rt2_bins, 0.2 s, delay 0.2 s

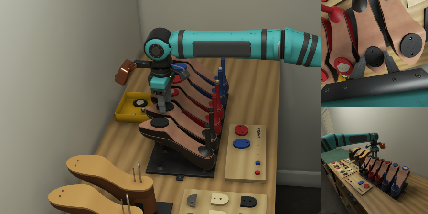R 764 88 204, 0 0 -100, -2 100 0, 46. Base. Camera 216 1468 1174, 32 -77 -55, -94 -33 -8

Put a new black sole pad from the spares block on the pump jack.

0 128 127 129 128 128 128 124 128 128 128
